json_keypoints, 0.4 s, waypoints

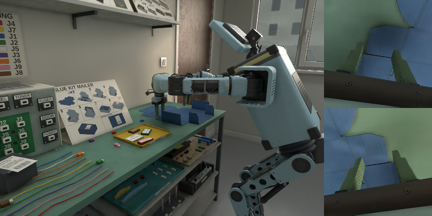R 629 -177 42, 0 7 -100, -2 -100 -7, 51. L 634 170 44, 0 -8 -100, -1 -100 8, 51. Base. Camera -158 1274 441, 56 -79 -26, -82 -58 0
{"right": {"points": [629.2, -185.5, 161.4, 629.8, -141.9, 44.1, 628.7, -212.6, 39.3]}, "left": {"points": [633.2, 179.2, 163.4, 633.4, 134.2, 46.7, 634.1, 204.9, 40.9]}, "base": [0.0, 0.0, 0.000]}

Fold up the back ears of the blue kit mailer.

{"right": {"points": [629.5, -185.5, 129.1, 629.9, -141.9, 11.8, 628.8, -212.7, 7.0]}, "left": {"points": [632.8, 179.2, 131.4, 632.8, 134.3, 14.6, 633.6, 205.0, 9.0]}, "base": [0.0, 0.2, 0.000]}
